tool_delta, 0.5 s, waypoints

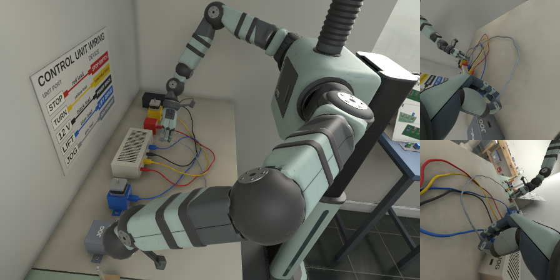R -98 611 771, -18 98 -5, 6 -4 -100, 9, tips 12 25 105, 21 44 106, 5 49 106, -9 36 47. L -116 611 355, -20 98 8, -18 4 -98, 9, tips 12 -26 105, 21 -45 106, 5 -49 106, -8 -37 46. Base. Camera 660, 7 61 79, 99 -11 0

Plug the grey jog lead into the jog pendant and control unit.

R488500512499496511491t502517495i497492496m500490495r500500500 L486505513497495490491t502484495i497508497m500508497r500500500 B500500500
